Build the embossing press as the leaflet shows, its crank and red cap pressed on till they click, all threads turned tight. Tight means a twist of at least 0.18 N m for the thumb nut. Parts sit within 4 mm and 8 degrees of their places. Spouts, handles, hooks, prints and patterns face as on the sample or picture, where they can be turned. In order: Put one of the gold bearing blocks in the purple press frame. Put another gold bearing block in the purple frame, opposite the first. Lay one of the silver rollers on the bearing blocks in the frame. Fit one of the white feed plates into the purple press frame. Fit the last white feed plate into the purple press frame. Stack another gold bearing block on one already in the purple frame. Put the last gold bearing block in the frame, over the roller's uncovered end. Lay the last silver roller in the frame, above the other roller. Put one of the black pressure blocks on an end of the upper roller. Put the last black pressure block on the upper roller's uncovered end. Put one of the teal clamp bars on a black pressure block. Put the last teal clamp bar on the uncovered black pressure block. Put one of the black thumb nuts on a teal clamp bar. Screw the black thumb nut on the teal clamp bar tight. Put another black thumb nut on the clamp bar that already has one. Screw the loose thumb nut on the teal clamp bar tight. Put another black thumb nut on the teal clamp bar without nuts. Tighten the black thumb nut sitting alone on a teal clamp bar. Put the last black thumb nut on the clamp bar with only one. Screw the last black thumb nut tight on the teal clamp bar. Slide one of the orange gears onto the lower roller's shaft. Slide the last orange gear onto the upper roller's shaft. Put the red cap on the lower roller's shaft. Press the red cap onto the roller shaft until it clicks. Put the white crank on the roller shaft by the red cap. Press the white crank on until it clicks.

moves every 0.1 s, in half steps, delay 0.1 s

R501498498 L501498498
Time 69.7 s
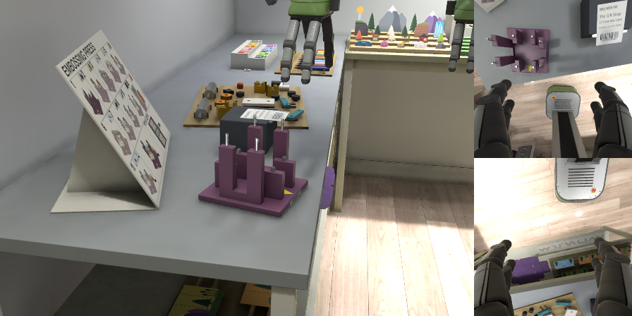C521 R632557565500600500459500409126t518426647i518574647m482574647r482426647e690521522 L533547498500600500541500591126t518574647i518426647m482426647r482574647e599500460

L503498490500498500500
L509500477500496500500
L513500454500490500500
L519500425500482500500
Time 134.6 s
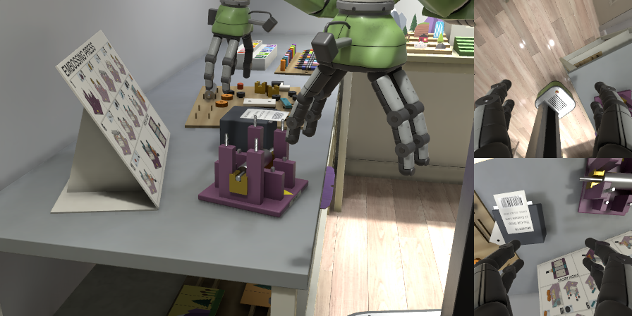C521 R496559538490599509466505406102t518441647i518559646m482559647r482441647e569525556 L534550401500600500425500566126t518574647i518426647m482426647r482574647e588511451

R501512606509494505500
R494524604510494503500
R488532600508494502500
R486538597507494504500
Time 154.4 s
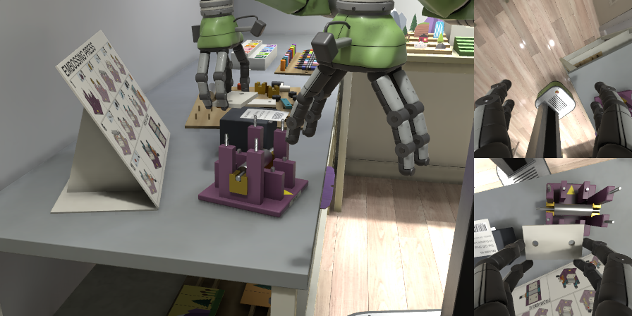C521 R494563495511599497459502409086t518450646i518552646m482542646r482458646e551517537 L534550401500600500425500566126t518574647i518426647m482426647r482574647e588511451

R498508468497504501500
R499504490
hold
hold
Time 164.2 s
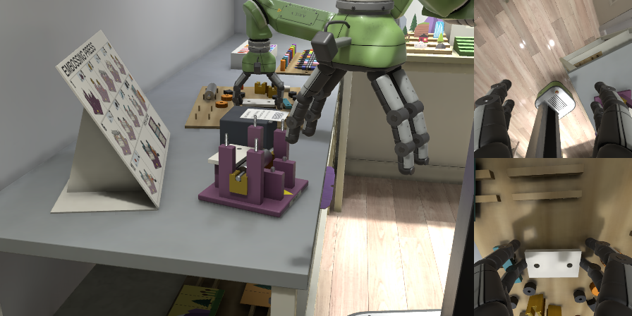C521 R514598618501600506400500506102t518441646i518559647m482551646r482449646e582538578 L534550401500600500425500566126t518574647i518426647m482426647r482574647e588511451

hold
hold
R503494499
R503490499
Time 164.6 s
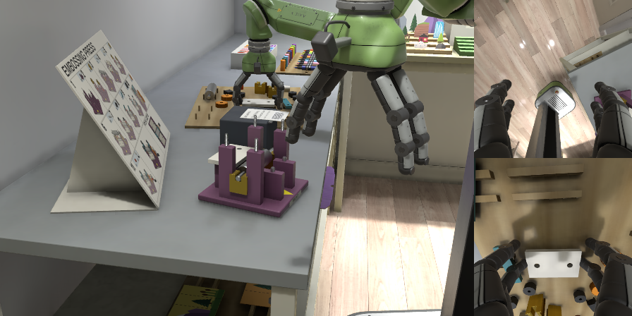C521 R515597618501600506400500506102t518441646i518559647m482551646r482449647e583538578 L534550401500600500425500566126t518574647i518426647m482426647r482574647e588511451

R503480499
R503472499
R502472501
R500480500
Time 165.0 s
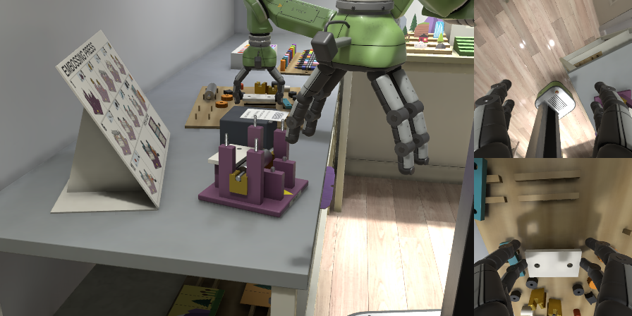C521 R515592618500600506400500506102t518441646i518559647m482551646r482449647e582538578 L534550401500600500425500566126t518574647i518426647m482426647r482574647e588511451

R500490500
hold
R502498501
hold
R503496499
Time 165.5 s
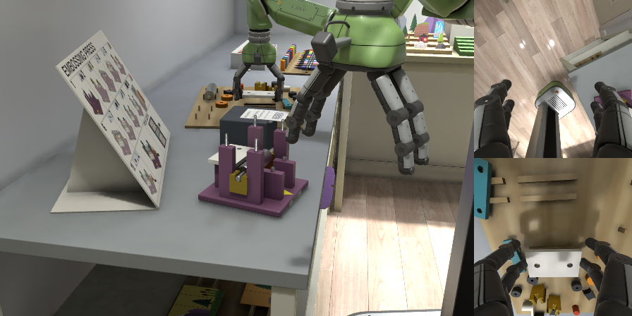C521 R515591618501600506400500506102t518441646i518559647m482551646r482449647e582538578 L534550401500600500425500566126t518574647i518426647m482426647r482574647e588511451

R502486497
R502474489500498500500
R503460467500492500500
R506450443500486500500
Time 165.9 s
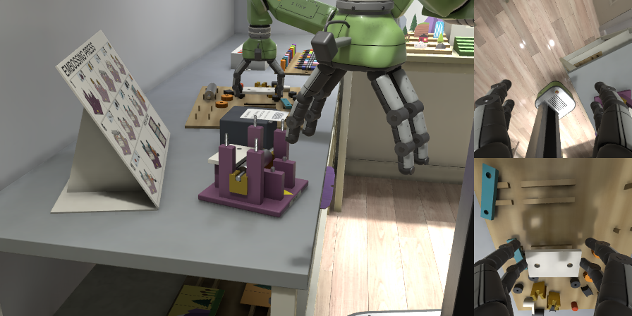C521 R515585613500600506400500502102t518441646i518559647m482551646r482449647e583537577 L534550401500600500425500566126t518574647i518426647m482426647r482574647e588511451

R507446422500482500500
R508448409500478500500
R508448405499476502500
R508450405499476502500
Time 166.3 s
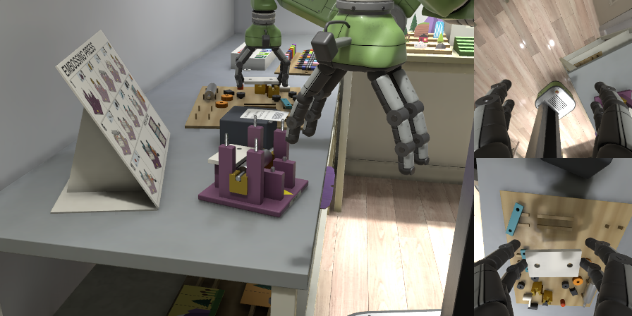C521 R516575596498600507401499488102t518441646i518559647m482551646r482449647e588536572 L534550401500600500425500566126t518574647i518426647m482426647r482574647e588511451

R508456402500476500500
R507464399498476499500
R507472395498476499500
R508478393500476500500
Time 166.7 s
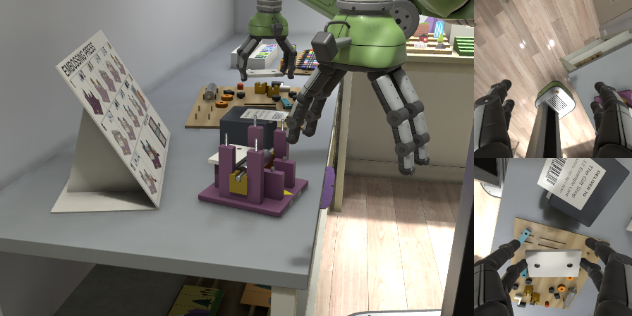C521 R517567574497600507404499470102t518441646i518559647m482551646r482449647e591533568 L534550401500600500425500566126t518574647i518426647m482426647r482574647e588511451

R508482393499474502500
R511484392499472502500
R515484394500474500500
R519484395500474500500
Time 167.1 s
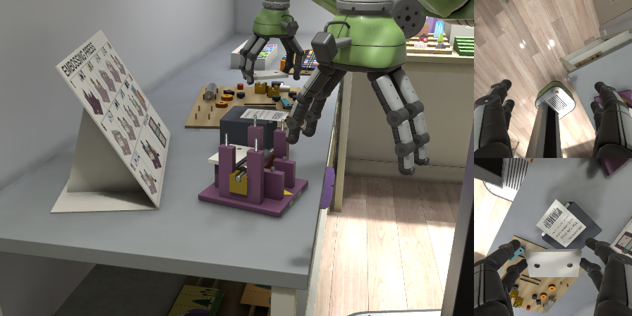C521 R520563550494600507412498452102t518441646i518559647m482551646r482449647e591531565 L534550401500600500425500566126t518574647i518426647m482426647r482574647e588511451

R527484397500474500500
R532486400500476500500
R536490402500476500500
R537492401499476502500
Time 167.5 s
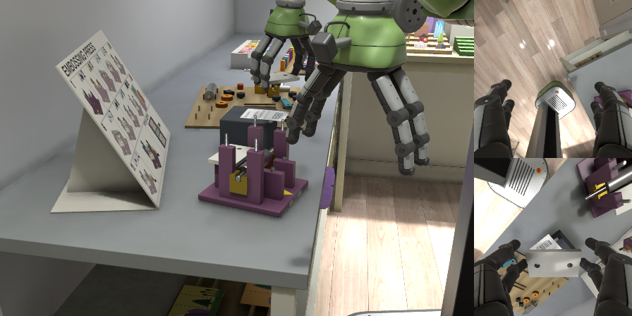C521 R526560528493599507423499437102t518441646i518559647m482551646r482449647e591528561 L534550401500600500425500566126t518574647i518426647m482426647r482574647e588511451

R532496400499476502500
R522500401502476501500
R506504401502476501500
R494506398500474500500
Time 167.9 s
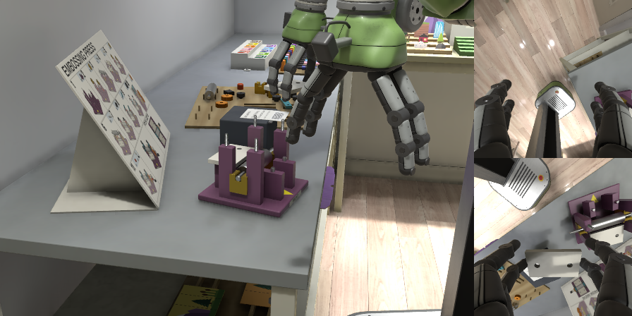C521 R530560503490599508437500422102t518441646i518559647m482551646r482449647e586527553 L535550401500600500425500566126t518574647i518426647m482426647r482574647e588511451

R485506397500474500500
R482506398502476501500
R481508404501478503500
R483508415499480502500
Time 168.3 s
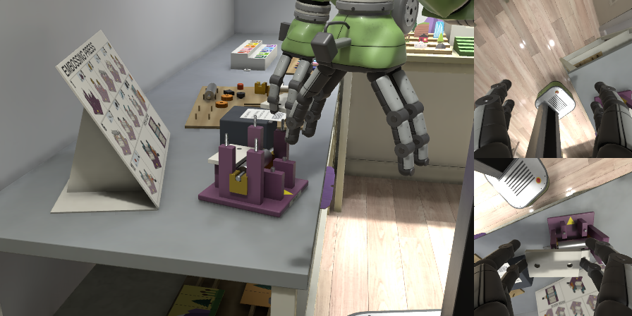C521 R526562484489599508450501413102t518441646i518559647m482551646r482449647e578526537 L534550401500600500425500566126t518574647i518426647m482426647r482574647e588511451

R489508440499484502500
R495506466499490502500
R497504489
R501500498
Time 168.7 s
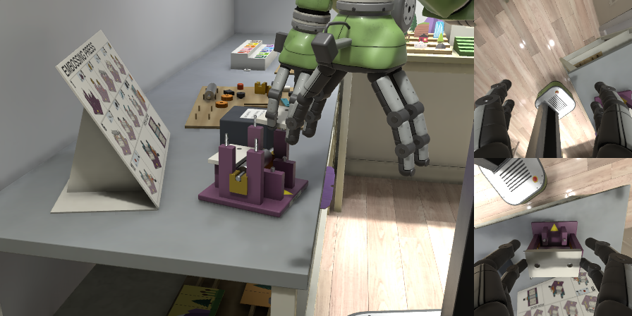C521 R524564475488599507457501410102t518441646i518559647m482551646r482449647e575524531 L534550401500600500425500566126t518574647i518426647m482426647r482574647e588511452

hold
hold
R501502503
R501510503
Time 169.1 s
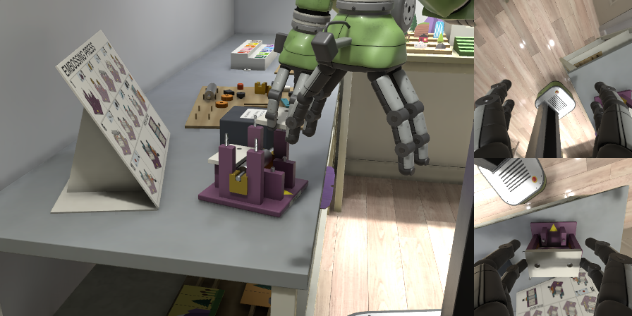C521 R524564475488599507457501410102t518441646i518559647m482551646r482449647e575524531 L534550401500600500425500566126t518574647i518426647m482426647r482574647e588511451

R501522503499500502500
R501534503
R501548503
R502554504
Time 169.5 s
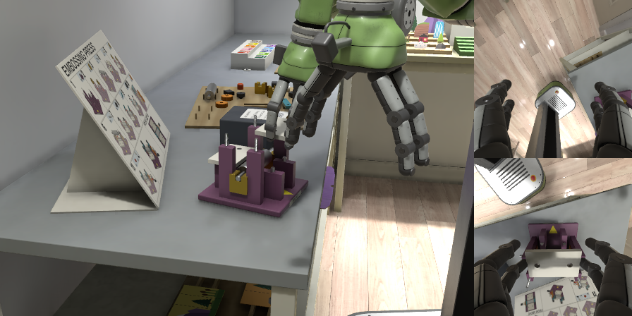C521 R524574475487599507457501410102t518441646i518559647m482551646r482449647e576527532 L534550401500600500425500566126t518574647i518426647m482426647r482574647e588511451

R502554504
R502548501
R502538501
R503528502
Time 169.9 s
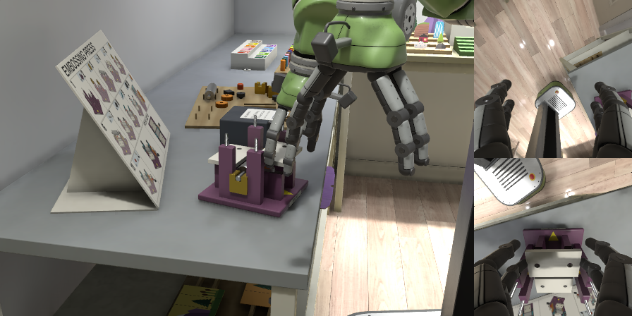C521 R524584475487599507457501410102t518441646i518559647m482551646r482449647e577529533 L534550401500600500425500566126t518574647i518426647m482426647r482574647e588511451

R503516502
R501508503
R501502503
hold
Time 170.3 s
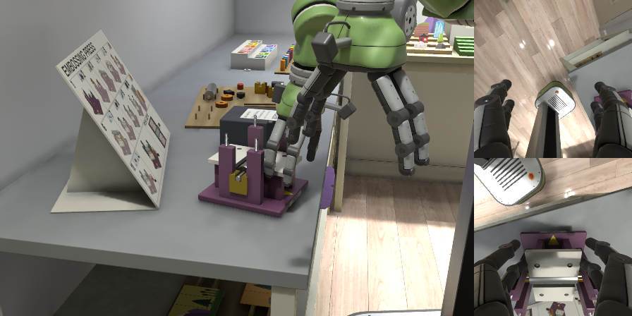C521 R524586475487599507457501410102t518441646i518559647m482551646r482449647e577530534 L534550401500600500425500566126t518574647i518426647m482426647r482574647e588511451

hold
hold
Rt500498500i500502500m500509500r500491500
Rm500511499r500488499
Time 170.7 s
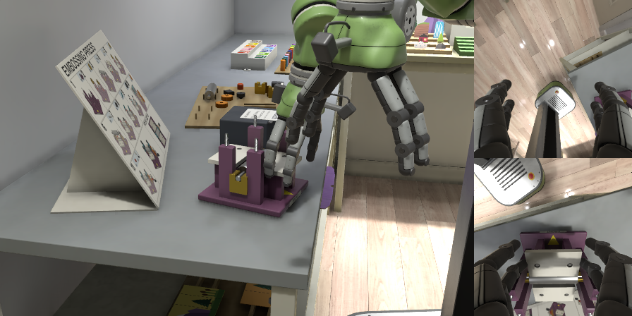C521 R524586475487599507457500410103t518440646i518559647m482552646r482449647e577530534 L534550401500600500425500566126t518574647i518426647m482426647r482574647e588511451

Rm500513499r500485498
Rr500490499
Rm500502500r500498500
R502500501m500498501r500503501
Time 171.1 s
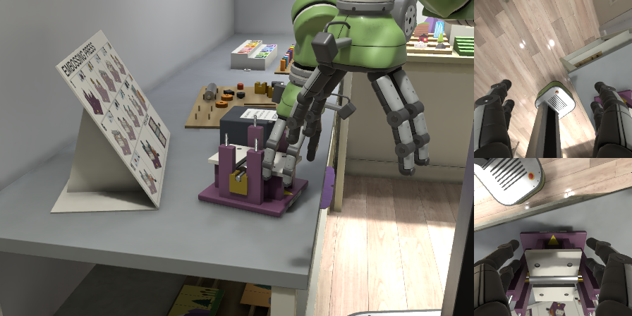C521 R524586475487599507457500410106t518439646i518561647m482564646r482435646e577530534 L534550401500600500425500566126t518574647i518426647m482426647r482574647e588511451

Rm500497501
hold
hold
R506488501t500502500i500497500m500497500r500503500
R509476501t500508500i500492500m500491500r500509500
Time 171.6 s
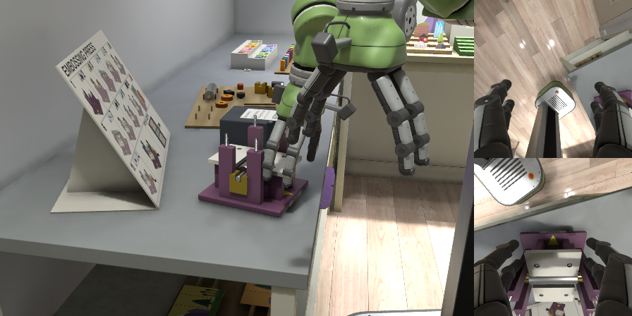C521 R524585475487599507457500410105t518439646i518560647m482561646r482439647e577530534 L534550401500600500425500566126t518574647i518426647m482426647r482574647e588511451

R509454501t500511500i500488500m500488500r500512500
R509434501t500510500i500488500m500488500r500512500
R507420504t500507500i500488500m500488500r500512500
R507416516501498498500t500505500i500488500m500488500r500512500
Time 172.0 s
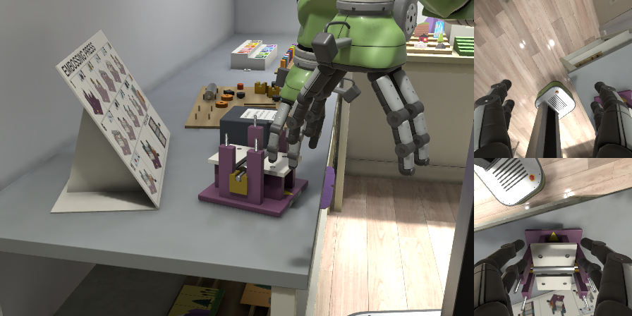C521 R526574474487599506457500410082t518450646i518548647m482549646r482451646e577528533 L534550401500600500425500566126t518574647i518426647m482426647r482574647e588511451

R514434543501496498500t500505500i500488500m500488500r500512500
R521456569501492498500t500506500i500488500m500488500r500512500
R529474592502490497500t500508500i500488500m500488500r500512500
R531486607502490497500t500509500i500488500m500488500r500512500
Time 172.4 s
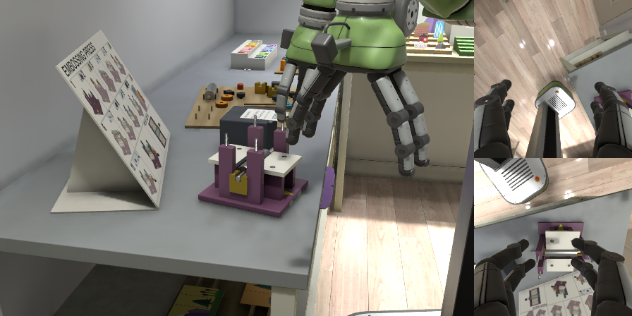C521 R529562485487599505461500408062t518457646i518534647m482535647r482465647e581528542 L534550401500600500425500566126t518574647i518426647m482426647r482574647e588511451

R531492612502490497500t500512500i500495500m500495500r500505500
R524494610502490497500t500512500i500495500m500495500r500505500
R510496611502488497500t500511500r500503500
R494498611503488495500t500506499i500486497m500486497r500514497
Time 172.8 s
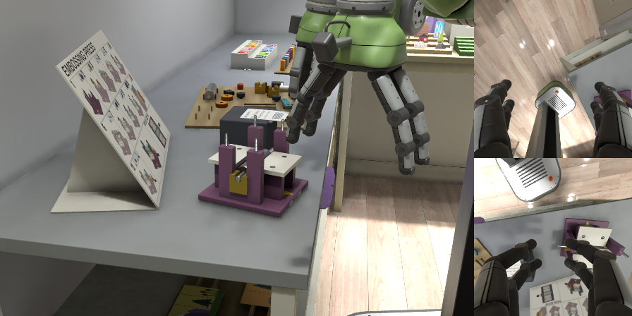C521 R534560509489599504469500405039t518471646i518526647m482526647r482474647e591529558 L535550401500600500425500566126t518574647i518426647m482426647r482574647e588511451

R481502612503490495500t500501500i500499500m500499500r500502500
R474504613502490497500t500504499i500495499m500495499r500505499
R471508613501488498500t500501500i500505501m500505501r500495501
R471510613501488498500t500501501i500504501r500496501
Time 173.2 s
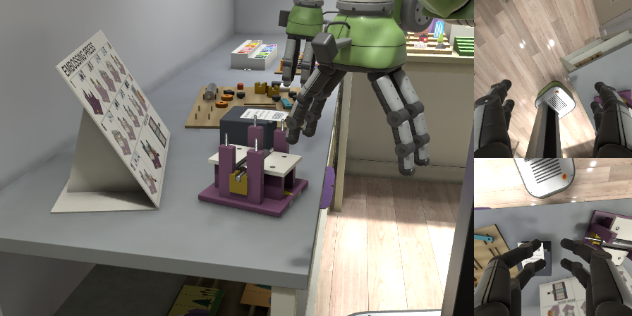C521 R530560532492600503477501403028t518476646i518520646m482520646r482480646e597528566 L534550401500600500425500566126t518574647i518426647m482426647r482574647e588511451

R471510613504488498500m500504501
R473510615504488498500
R472512612501490498500
R472512612501490498500
